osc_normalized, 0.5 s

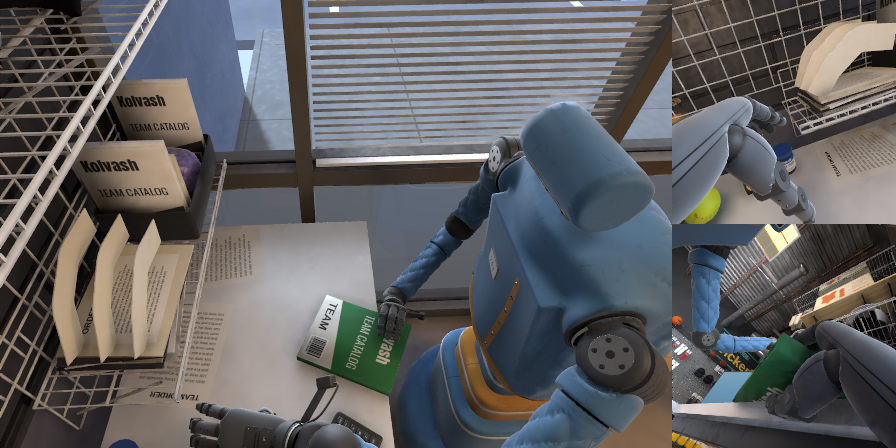R 375 17 762, 31 95 0, 0 0 100, 41, tips 17 20 123, 26 76 125, 6 78 124, -15 78 121. L 694 269 1015, 34 -42 -84, -93 -3 -36, 96, tips 17 13 122, 29 -106 123, 6 -107 125, -18 -107 121. Camera 534 515 1758, -3 -67 -74, -100 4 0

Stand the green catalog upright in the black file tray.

[0.002, 0.008, 0.005, 0.000, 0.000, 0.000, 0.28, -0.005, -0.060, 0.011, 0.003, 0.001, 0.005, 0.000, -0.017, 0.005, 0.002, -0.028, 0.000, 0.000, 0.001, 0.000, 0.000, 0.000, 0.000, -1.00, 0.000, 0.000, 0.000, 0.000, 0.000, 0.000, 0.000, 0.000, 0.000, 0.000, 0.000, 0.000]
